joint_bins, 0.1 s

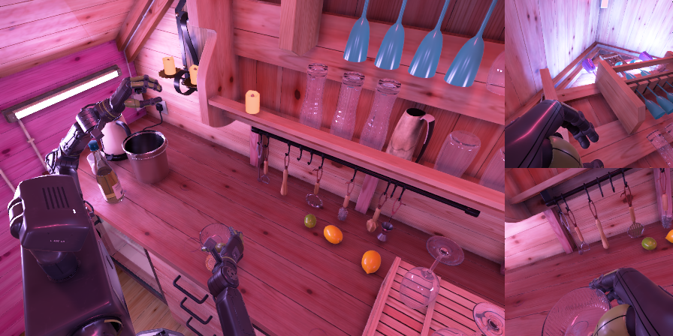R joints 90 49 -96 127 -136 27 -63, 416 24 153, -15 84 -53, 99 17 0, 96, tips 14 -8 124, 21 105 125, 3 102 126, -13 98 122, -28 98 106. L joints 2 87 54 127 57 -34 50, 390 321 552, 95 -25 -17, -17 5 -99, 20, tips 14 -29 125, 24 -64 125, 6 -64 126, -10 -40 66, -22 -39 59. Torso joints 356. Camera 190 -561 1001, 39 64 -66, 85 -52 0

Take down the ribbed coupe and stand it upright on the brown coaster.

127 128 128 127 127 128 128 216 128 128 128 128 128 128 128 128 128 128 128 128 128 128 128 128 128 128 128 128 128 128 55 128 128 128 128 128 128 128 128 128 128 128 128 128 128 128 128
